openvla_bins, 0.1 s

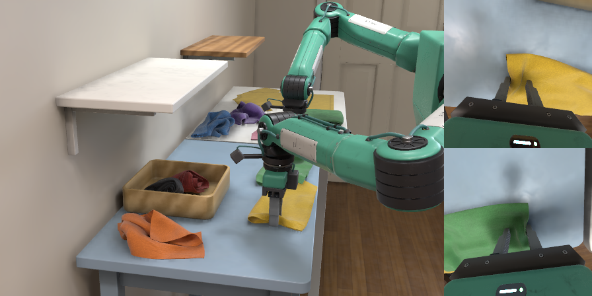R 211 24 1614, -3 96 27, 32 -25 91, 35. L 121 155 1203, -1 94 34, 25 -33 91, 35. Base. Camera 1328, 1 -95 -31

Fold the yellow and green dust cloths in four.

128 128 127 128 129 127 66 128 128 129 129 128 128 65 128 128 128
